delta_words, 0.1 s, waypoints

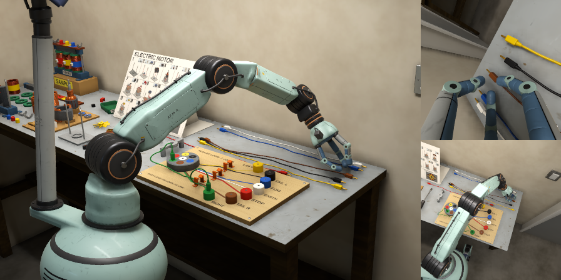R 388 742 1556, 50 73 -46, -53 68 50, 24, tips 0 -21 147, 17 10 147, -17 10 147. Base. Camera 782, -2 38 92, 100 5 0

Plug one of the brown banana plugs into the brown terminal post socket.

R right 2 down 5 near 4 tipaway 0 close 1t500499500i500500500m500500500 B500500500
